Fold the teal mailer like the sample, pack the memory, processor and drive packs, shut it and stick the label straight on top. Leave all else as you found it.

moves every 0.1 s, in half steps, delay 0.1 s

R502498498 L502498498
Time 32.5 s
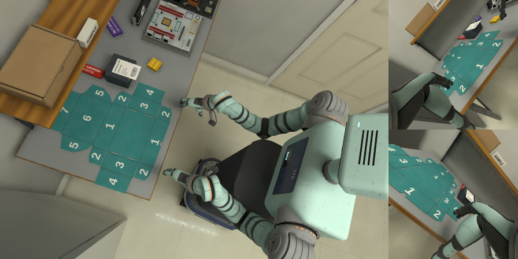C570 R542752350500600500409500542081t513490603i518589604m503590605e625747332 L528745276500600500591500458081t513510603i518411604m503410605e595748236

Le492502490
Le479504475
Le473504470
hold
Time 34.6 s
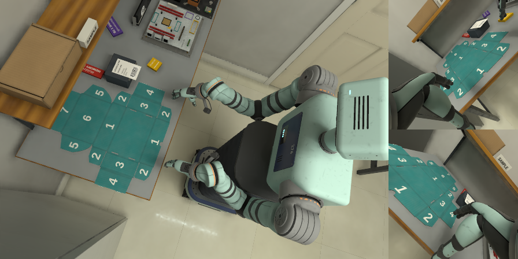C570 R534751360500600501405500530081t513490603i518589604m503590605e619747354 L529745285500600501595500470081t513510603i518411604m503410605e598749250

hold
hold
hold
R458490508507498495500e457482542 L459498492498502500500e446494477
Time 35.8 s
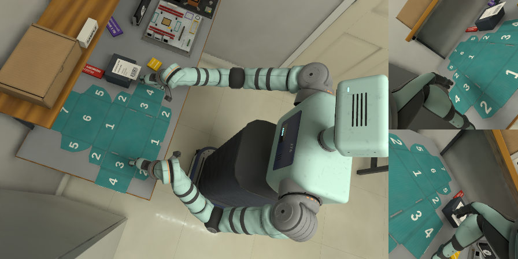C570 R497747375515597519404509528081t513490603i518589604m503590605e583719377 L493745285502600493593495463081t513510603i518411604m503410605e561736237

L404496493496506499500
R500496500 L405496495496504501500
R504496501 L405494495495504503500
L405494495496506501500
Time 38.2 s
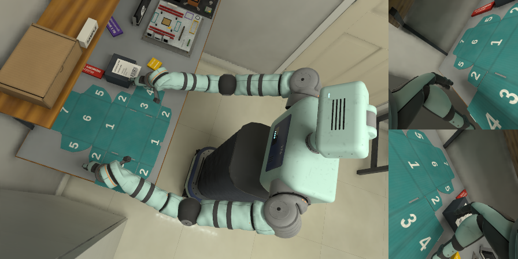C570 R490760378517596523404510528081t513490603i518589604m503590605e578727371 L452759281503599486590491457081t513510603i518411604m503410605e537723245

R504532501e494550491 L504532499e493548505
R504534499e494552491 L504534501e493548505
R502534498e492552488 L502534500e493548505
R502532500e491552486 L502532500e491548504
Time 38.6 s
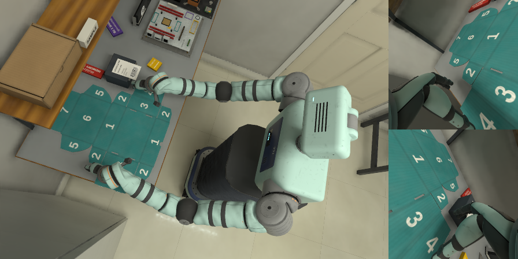C570 R490770378516596523404510528081t513490603i518589604m503590605e577743368 L452769281503599486590491457081t513510603i518411604m503410605e536738245

R502530500e491552482 L502528500e491550504
R502520500e488552479 L504518499e491550504
Re490534478 Le493532505
hold
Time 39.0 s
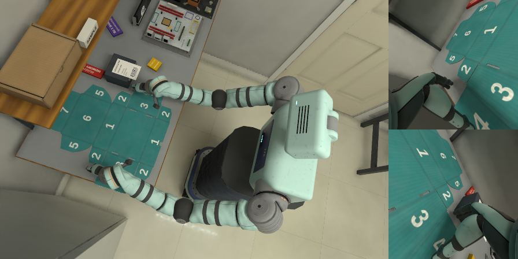C570 R490775378516596522404510528081t513490603i518589604m503590605e576752365 L453774281503599486590491457081t513510603i518411604m503410605e535747245

R504494499
hold
hold
R500504502500500502500 L502502500
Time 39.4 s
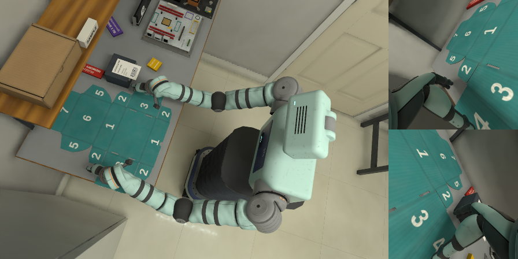C570 R490774378516596523404509528081t513490603i518589604m503590605e575753363 L453773281503599486590491457081t513510603i518411604m503410605e535749245

R490516508 L501518504
R483530513e492486529 L505536507500500502500
R483530511e492484531 L507536506
R491522506e494488521 L507526504
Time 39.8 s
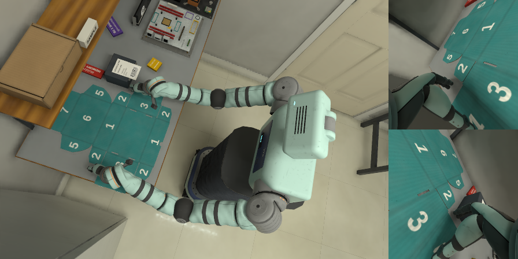C570 R487779380516596523404509528081t513490603i518589604m503590605e575752366 L453779282502599485590492457081t513510603i518411604m503410605e536750245

R500516502e499494516 L508518502
R504512501e501498515 L510514502
R506508499e502500511 L518510504
R511508498e504502511 L523508509498500498500
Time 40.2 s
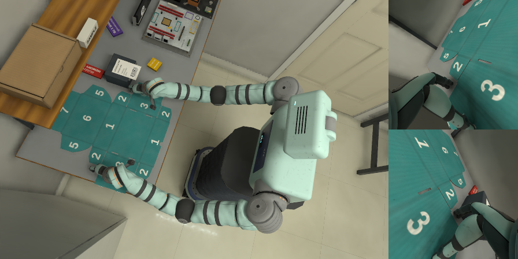C570 R486782380515596523404508528081t513490603i517590604m503591605e574751370 L454782283501599486590493457081t513510603i518411604m502408604e537752245

R518506500e511508517 L529506508m502504501
R529504500i501497501m501496501e518514520 L536506505m502505502
R533504500e519516518 L536506501499498496500m503507502
R530504502i501496502m501495502e517512516 L535504499
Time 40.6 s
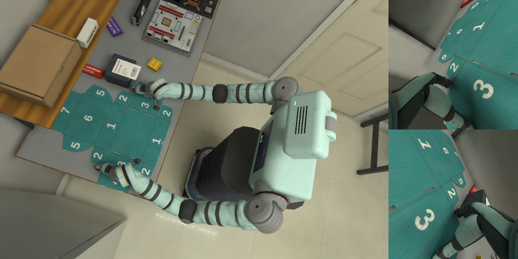C570 R491782380514596523404507528081t513490603i518592603m503592604e579755374 L461782284501599486591493458081t513510603i517410604m502405604e542757244

R530504502499498496500i501495502m501495501e517510518 L535506497i501502501m503510503
R533504500i500494502m501494501e520514514 L537506497499500496500m502510503
R537506499i500495502m501493501 L541506498499498496500m502511503
R539506500499498496500 L546506497m502511502
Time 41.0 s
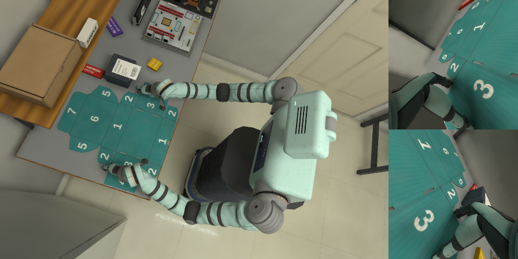C570 R496782380513596523404507527081t513490603i518590604m503591605e582757377 L468782284500599486591494459081t513510603i518411604m503406604e546761243

R541506500m501495502 L550506496m502512502
R543506501499498496500 L550506496497498493500
R545506501499498496500i501496502 L549506498m501510502
R544506503499498496500 L549508498499498496500m501510502
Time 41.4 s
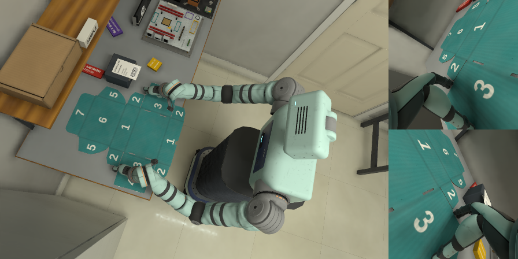C570 R505782379512596524403506525081t513490603i518589604m503591605e589762378 L478782283501599486591494460081t513510603i518411604m504410605e553766243

R540506502 L549508498499498496500
R538506502499498494500 L546508495497498493500e524512493
R536506501m501495501 L544508497497498493500e516508483
R535506501 L539508498i499500500e517508487
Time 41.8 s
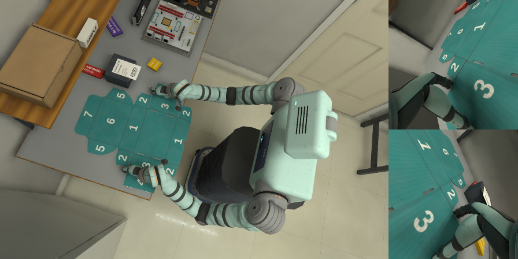C570 R513782380512596524403506523081t513489603i518589604m504590606e595767378 L487782283500599486592494462081t513511603i518411604m504411605e560771241

R533506500499498496500 L535508497499498494500e519510498
R529506500 L533508497
R526506501 L531508498
R522506500 L527508497m501508502
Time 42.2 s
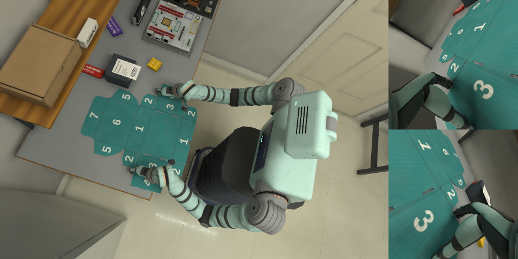C570 R519782380511596524403506522081t513489603i518589604m504590605e601770378 L495782283501599487593494463081t513511603i517411604m503411605e564773239

R514506501 L517508497
R508506502i500495502
Lm502509502
Rm500494500
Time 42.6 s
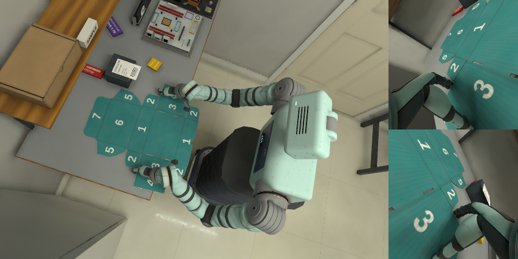C570 R521782380512596524403506522081t513489603i518589604m504590605e603771377 L497782283501599487593494463081t513511603i517411604m503410605e567774239

L502506498t500497501i500503501m501508501
R501498504 L496498497t500492501i500508501m500510500e487496502
R496488507 L493486496497500495500t500489501i500512501m500513500e478490500
R493472503496500497500m500502500e480488500 L491462502498502498500t500488500i501512500m500512500e468484506
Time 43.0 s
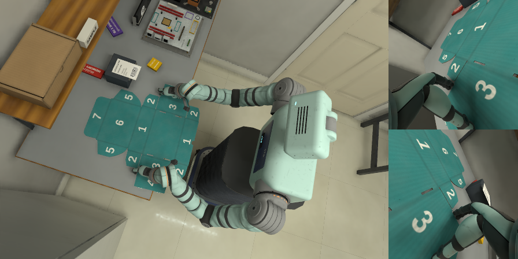C570 R520781380513596524403508522081t513489603i518586605m504585605e602770377 L496781282502599486593492463072t513503605i517419606m504419605e564773239

R492460488496500501500i499500500m500504500e474484505 L491438514500508500500t500488500i501511500m500512500e460478518
R484474458488502508500i500503499m500505500e480488500 L489424533501518504500t500488500i500511500m500512500e453472531
R475492432479502514500i500504499e484490499 L488418551500528508500t500487500i500512500m500512500
R472502419476502516500e488494500 L501430553500534510500t500488500i500512500m500512500
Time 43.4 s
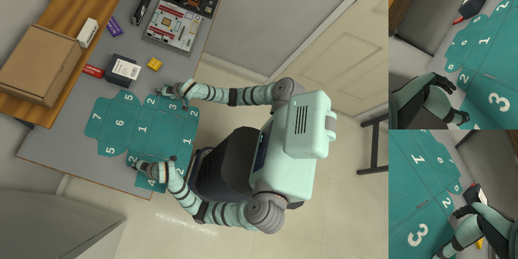C570 R517776374509598517403505522081t513489603i518586605m504589605e598768377 L493768288499599486588495454047t513491605i518431606m504431605e558770243

R470504416476502518500i500502499e487492503 L519450545502536511500t500489500i500512500m500512500
R470506416476502518500e489492502 L540470533502536511500t500490500i500513500m500512500
R473506421476502516500e492498490 L556486524502534513500t500490500i500506500m500505500
R486502450483500511500 L565496519502534511500t500494500i500506500m500506500
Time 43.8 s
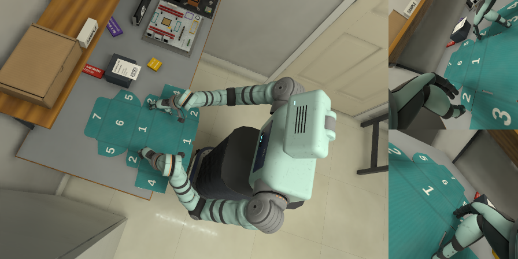C570 R510778355498600499403498523081t513489603i518589604m504590605e595767377 L498758297486598488573502431020t513478605i518446606m504446606e553766247

L565498519502536511500
L565498521502536511500t500497499i500504499m500502499
R502498502 L565498521500536508500t501486495i499510496m500505498
L565498519500536508500t500497499i500502499m500501499
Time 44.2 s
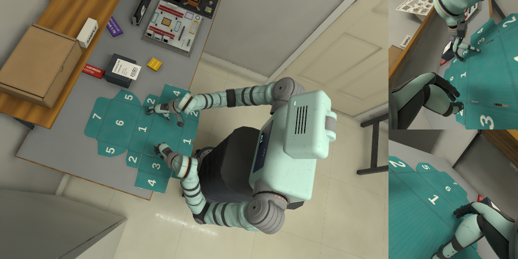C570 R508778351494600494403496523081t513489603i518589604m504590605e595767375 L512758302475597495551508414010t513472604i518451605m504450605e559770243

L564500517502536511500t501490497i500506498m500504499
L566506517502536511500t502485494i500509496m500506498
L569518514502536509500t502482491i499512494m500507497e542518482
L570540506502536509500t499508503i500494502m500497502e573528474
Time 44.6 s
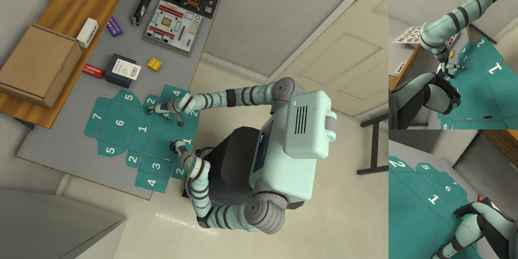C570 R508778351494600494403496523081t513489603i518589604m504590605e595767376 L526759306467594503524512404000t513462601i518456603m504455603e563773238

L573560501502534511500e589526453
L574572497502534511500m500495502e588516436
L575576495500536508500e583506431
L575576495500536510500
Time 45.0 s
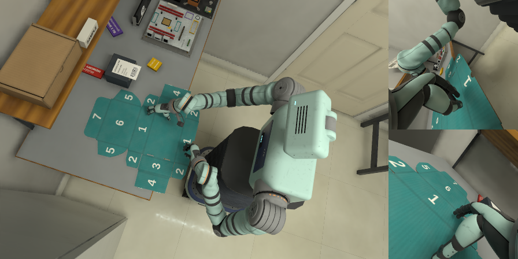C570 R508778351494600494403496523081t513489603i518589604m504590605e595767376 L542773307461591514497514401007t512470604i518451605m504451605e582778229

L568570496502534511500
L544542497501520504500
L515512499500506500500
hold
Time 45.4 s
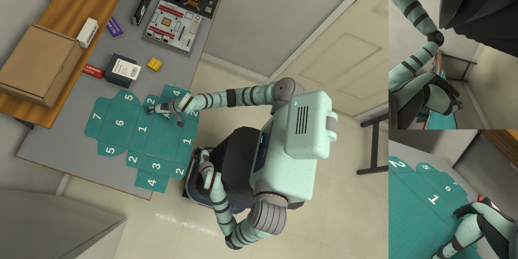C570 R508778351494600494403496523081t513489603i518589604m504590605e595767376 L554785306460589522477514404008t512471605i518450605m504451605e595776216

L500498500
R502498500
R504510499 L500506502
R504520499 L495514503
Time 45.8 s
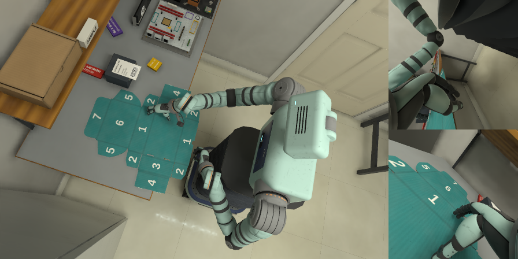C570 R508779351494600494403496523081t513489603i518589604m504590605e595767376 L553786307460589522477514404008t512471605i518450605m504451605e595776216

R504520499 L485510505
R502518498 L476498505
R502516500 L485484505
R502520500 L491474502e485504513
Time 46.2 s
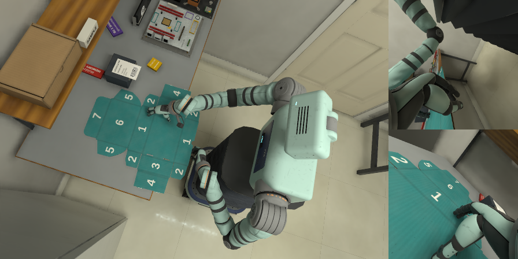C570 R508782351494600494403496524081t513489603i518589604m503590605e596768376 L550787307460589522477514404008t512471605i518450605m504452604e592776216

L489468504m499498501
R502520500 L485462505m499497501
Rm501498501 L478456508499500496500
L469456510498500491500m499496502
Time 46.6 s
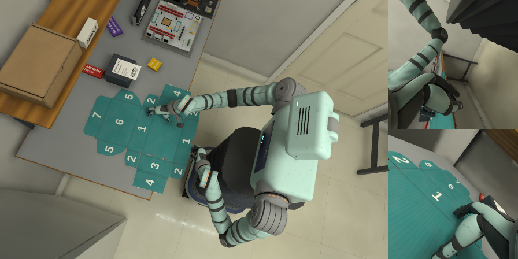C570 R508782351494600494403496524081t513490603i518589604m503591605e596768376 L549780308461589522477514404007t512471605i518450605m504453604e588776219

L461460510496500489500
L454468513495500485500m499495502
Rm502497501 L448476514494502478500m498495502e424478523
L446484514493502474500m498494502e428474522
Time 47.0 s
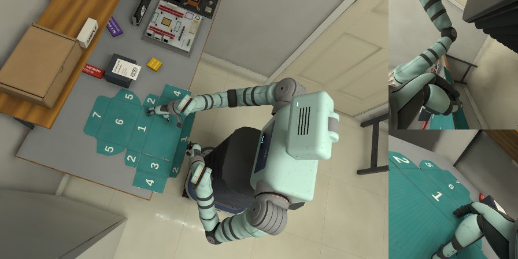C570 R509782351495600494403496524081t513490603i518589604m503591605e596768376 L542772310470593521477514404007t512471605i518450605m504453604e572773223

Rm502496501 L444496515491502474500e433472519
L446500514491502474500m499495502e439472518
Rm502496502 L455500511493502474500
L459504510495502476500m500498501
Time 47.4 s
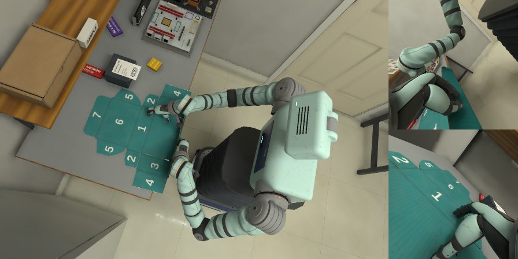C570 R508782351494600494403496524081t513489603i518589604m503590604e596768376 L532771312490598516477514404009t512471605i518450605m503449606e557767227

L461508510494502478500
L463512509496502481500
L472512507497500487500m500499501
Rt499501500 L483510505497500493500
